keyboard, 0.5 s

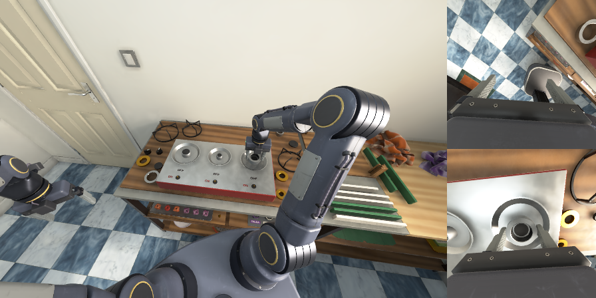R 158 594 464, 1 100 0, 99 -1 -13, 63. L -518 517 181, 0 100 0, 88 0 47, 110. Base. Head -18 49. Camera 1545, 0 75 66, 100 0 0

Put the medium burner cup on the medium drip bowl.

R> a1 f7 z13
